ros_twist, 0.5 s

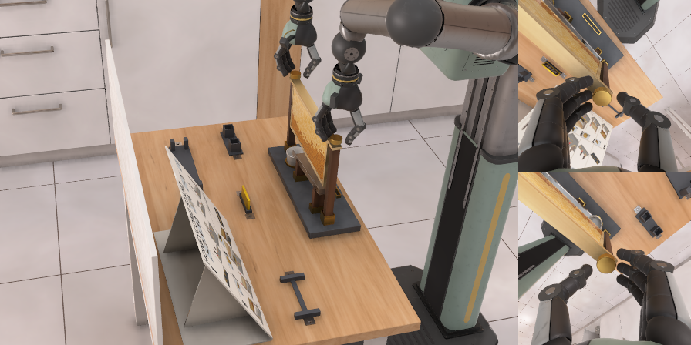R 380 -226 292, 0 0 -100, 73 -68 0, 36, tips 0 -28 145, 23 26 146, 0 26 147, -23 25 146. L 380 103 290, 0 0 -100, -67 75 0, 36, tips 0 28 145, 23 -25 146, 0 -26 146, -23 -26 146. Base. Camera 986 1497 1266, -23 -78 -59, -97 26 3

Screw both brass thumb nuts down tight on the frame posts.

right_twist: {linear: {x: 0.002, y: -0.004, z: 0.001}, angular: {x: 0.00, y: 0.00, z: 0.47}}
right_gripper: {position: 0.037}
right_thumb: {thumb_x: 0.000, thumb_y: 0.000, thumb_z: 0.000}
right_index: {index_x: 0.000, index_y: 0.000, index_z: 0.000}
right_middle: {middle_x: 0.000, middle_y: 0.000, middle_z: 0.000}
right_ring: {ring_x: 0.000, ring_y: 0.000, ring_z: 0.000}
left_twist: {linear: {x: 0.002, y: -0.002, z: 0.000}, angular: {x: 0.00, y: 0.01, z: 0.48}}
left_gripper: {position: 0.036}
left_thumb: {thumb_x: 0.000, thumb_y: 0.000, thumb_z: 0.000}
left_index: {index_x: 0.000, index_y: 0.000, index_z: 0.000}
left_middle: {middle_x: 0.000, middle_y: 0.000, middle_z: 0.000}
left_ring: {ring_x: 0.000, ring_y: 0.000, ring_z: 0.000}
cmd_vel: {linear: {x: 0.000, y: 0.000}, angular: {z: 0.000}}
